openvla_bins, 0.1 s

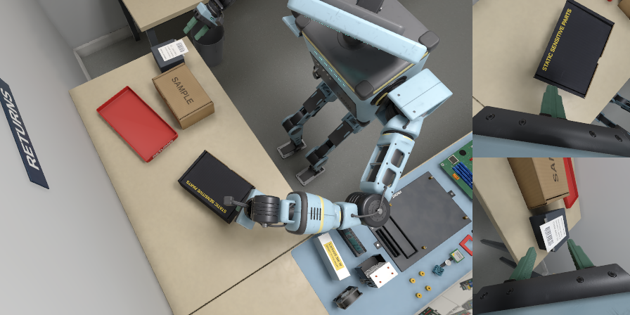R -187 -524 1277, -72 56 42, -52 -4 -85, 62. L 13 168 994, -32 15 94, 46 -84 29, 0. Base. Camera 1958, 0 -35 -94

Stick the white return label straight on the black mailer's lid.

124 130 130 128 128 128 143 128 128 128 128 128 128 0 128 128 128
